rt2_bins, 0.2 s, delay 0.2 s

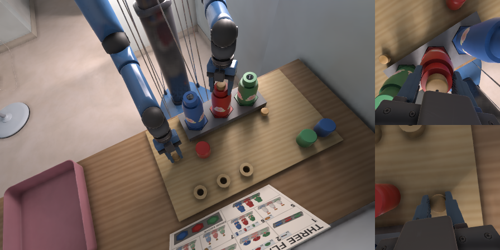R 537 -202 49, 39 1 -92, 3 -100 0, 30. L 427 67 198, 13 -12 -99, -67 -74 0, 57. Base. Camera 824 -144 829, -45 5 -89, 40 90 -15

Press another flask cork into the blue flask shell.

0 127 129 132 128 128 128 207 128 128 132 128 128 128 59 128 128 128
